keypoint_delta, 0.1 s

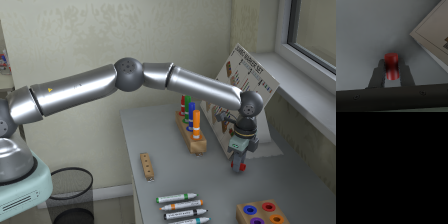R 205 742 1069, -8 99 6, 55 -1 83, 22. Base. Camera 763, -1 46 89, 100 2 0

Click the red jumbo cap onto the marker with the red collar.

R483467507531502531511499491 B500500500
